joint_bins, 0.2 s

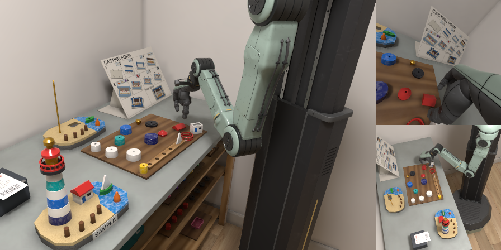R joints 100 3 119 2 -83 -2, 19 -491 108, 0 -2 -100, -13 -99 2, 37, tips 19 17 149, 20 94 150, 8 53 90, -13 49 79. Torso joints 702. Base. Camera 692 549 634, -51 -74 -43, -84 54 6

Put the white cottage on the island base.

152 121 133 145 131 104 82 128 128 128 128 128 128 128 128 128 128 128 128 128 128 128 128
